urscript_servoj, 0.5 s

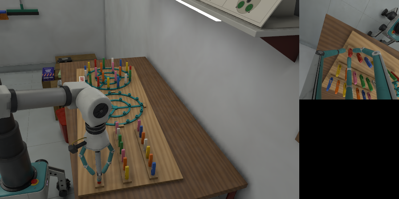R joints 45 80 -62 107 78 -76 -65, 448 -518 77, 0 0 -100, -2 100 0, 28, tips 0 -20 199, 17 10 200, -17 10 200. Torso joints 490. Base. Camera 436 -1111 769, 24 81 -54, 97 -24 7
servoj([0.7817, 1.4042, -1.0850, 1.8702, 1.3602, -1.3276, -1.1277])
rq_move(215)
set_thumb([0.000, -0.020, 0.199])
set_index([0.017, 0.010, 0.200])
set_middle([-0.017, 0.010, 0.200])
set_torso([0.490])
set_base([0.000, 0.000, 0.0000])

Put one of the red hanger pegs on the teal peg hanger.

rq_move(252)
set_thumb([0.000, -0.020, 0.200])
set_index([0.006, 0.004, 0.197])
set_middle([-0.006, 0.004, 0.197])
